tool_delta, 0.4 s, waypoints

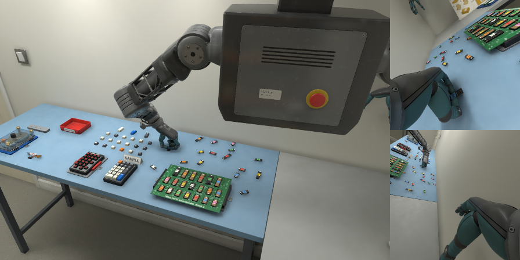R 694 496 941, 1 100 1, -60 0 80, 96, tips 15 -12 123, 21 106 124, 4 106 125, -13 107 122. L -116 808 1142, 0 100 0, -98 0 19, 5, tips 18 -33 106, 18 -62 108, 7 -43 74, -10 -40 66. Base. Camera 803, 1 52 85, 100 -1 0

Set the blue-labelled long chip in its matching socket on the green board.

R500500500 L501501498500500499498t500499499i500503499m500500497r500500497 B500500500
